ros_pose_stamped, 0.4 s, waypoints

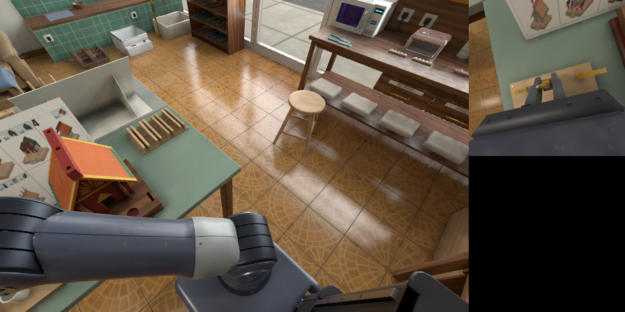R 516 496 84, 53 -1 -85, -1 -100 0, 21. Base. Camera -6 103 684, 43 -43 -79, -70 -71 0
pose: {position: {x: 0.5164, y: 0.4965, z: 0.0842}, orientation: {x: 0.961, y: -0.007, z: 0.275, w: 0.003}}
gripper: {position: 0.0210}
base: {forward: 0.0000, left: 0.0000, turn_left: 0.000}

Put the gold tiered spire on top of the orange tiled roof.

pose: {position: {x: 0.5241, y: 0.4035, z: 0.1973}, orientation: {x: 0.961, y: -0.007, z: 0.275, w: 0.002}}
gripper: {position: 0.0000}
base: {forward: 0.0000, left: -0.0002, turn_left: 0.000}
